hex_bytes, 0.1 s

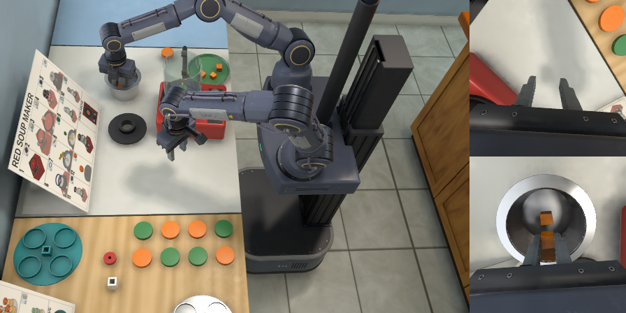R -286 1251 1089, 0 100 0, 98 0 -21, 20. L -68 1155 763, 0 100 0, -66 0 -75, 38. Base. Camera 2168, 7 83 55, 100 -9 0

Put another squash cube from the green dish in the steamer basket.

805801867800800800FF2800800800800800800A69800800800
